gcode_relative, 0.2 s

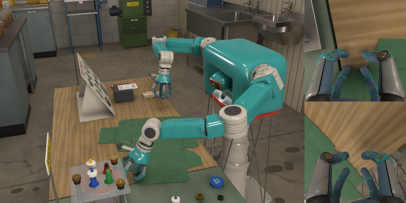R 377 -174 92, 18 14 -97, -98 14 -16, 38, tips 0 -26 123, 26 0 123, 0 26 123, -26 0 123. L 662 330 18, 41 -8 -91, 49 -82 30, 36, tips 0 26 123, 26 0 123, 0 -23 122, -24 0 122. Base. Camera 815 1278 777, -23 -87 -43, -96 27 -3

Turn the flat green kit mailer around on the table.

T2 G91 G1 X-30.6 Y15.3 Z0.2 A0.2 B1.6 C4.9 S39.3
T2 M100 (middle) 0.0 -1.0 0.1
